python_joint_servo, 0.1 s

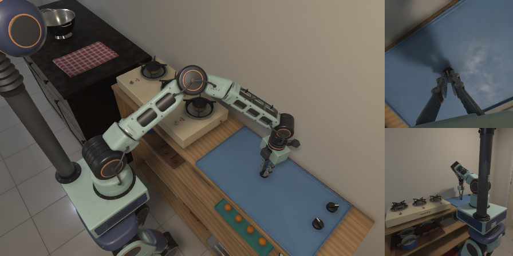R joints 3 60 -47 77 46 62 -41, 547 -296 37, 0 0 -100, -26 -97 0, 11. Torso joints 405. Base. Camera -72 -527 980, 43 49 -76, 75 -66 1
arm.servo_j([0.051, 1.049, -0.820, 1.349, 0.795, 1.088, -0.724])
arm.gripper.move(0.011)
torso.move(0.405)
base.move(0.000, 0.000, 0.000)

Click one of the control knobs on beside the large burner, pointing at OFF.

arm.servo_j([0.049, 1.040, -0.824, 1.349, 0.787, 1.096, -0.719])
arm.gripper.move(0.000)
